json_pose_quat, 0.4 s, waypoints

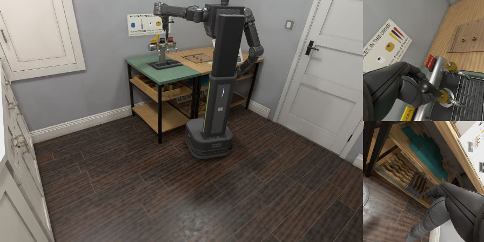R 163 -299 660, -7 -19 -98, 99 13 -10, 81, tips 13 -10 103, 18 89 104, 3 90 105, -11 90 102, -24 88 86. L 565 346 1083, -2 1 -100, -97 25 2, 21, tips 13 -23 104, 20 -58 105, 5 -57 105, -8 -34 53, -17 -33 47. Base. Camera -1662 829 1515, 80 -25 -55, -27 -96 5
{"right": {"position": [0.163, -0.299, 0.660], "rotation": [0.034, 0.651, 0.752, -0.094], "gripper": 0.081, "thumb": [0.013, -0.010, 0.103], "index": [0.018, 0.089, 0.104], "middle": [0.003, 0.090, 0.105], "ring": [-0.011, 0.090, 0.102], "little": [-0.024, 0.088, 0.086]}, "left": {"position": [0.565, 0.346, 1.083], "rotation": [0.004, 0.611, -0.792, -0.009], "gripper": 0.021, "thumb": [0.013, -0.023, 0.104], "index": [0.020, -0.058, 0.105], "middle": [0.005, -0.057, 0.105], "ring": [-0.008, -0.034, 0.053], "little": [-0.017, -0.033, 0.047]}, "base": [0.000, 0.000, 0.000]}

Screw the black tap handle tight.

{"right": {"position": [0.163, -0.298, 0.660], "rotation": [0.036, 0.654, 0.750, -0.091]}, "left": {"position": [0.567, 0.348, 1.084], "rotation": [0.000, 0.220, -0.976, 0.000], "gripper": 0.007, "thumb": [0.014, -0.043, 0.097], "index": [0.019, -0.049, 0.102], "middle": [0.005, -0.047, 0.101], "ring": [-0.008, -0.034, 0.050], "little": [-0.017, -0.033, 0.046]}}
